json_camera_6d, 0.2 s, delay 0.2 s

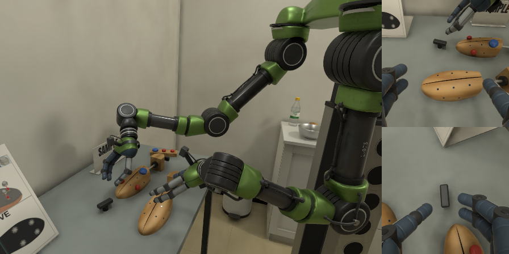R -268 176 817, -37 91 -19, -81 -22 54, 36, tips 0 -27 146, 12 26 147, -12 26 147. L -69 173 708, -78 40 49, 41 -26 87, 106, tips 0 63 146, 12 -61 147, -12 -61 147. Base. Camera 543, 5 -95 -32
{"right": {"position": [-0.268, 0.176, 0.817], "rotation": [-0.447, -0.353, -0.822, -0.812, -0.224, 0.538], "gripper": 0.036, "thumb": [0.000, -0.027, 0.146], "index": [0.012, 0.026, 0.147], "middle": [-0.012, 0.026, 0.147]}, "left": {"position": [-0.069, 0.173, 0.708], "rotation": [-0.479, -0.877, -0.039, 0.410, -0.263, 0.873], "gripper": 0.106, "thumb": [0.000, 0.063, 0.146], "index": [0.012, -0.061, 0.147], "middle": [-0.012, -0.061, 0.147]}, "base": [0.000, 0.000, 0.000]}

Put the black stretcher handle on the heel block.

{"right": {"position": [-0.268, 0.186, 0.816], "rotation": [-0.447, -0.353, -0.822, -0.812, -0.225, 0.538], "gripper": 0.036, "thumb": [0.000, -0.027, 0.146], "index": [0.012, 0.026, 0.146], "middle": [-0.012, 0.026, 0.146]}, "left": {"position": [-0.069, 0.173, 0.708], "rotation": [-0.479, -0.877, -0.039, 0.410, -0.263, 0.873], "gripper": 0.107, "thumb": [0.000, 0.063, 0.146], "index": [0.012, -0.061, 0.147], "middle": [-0.012, -0.061, 0.147]}, "base": [0.000, 0.000, 0.000]}
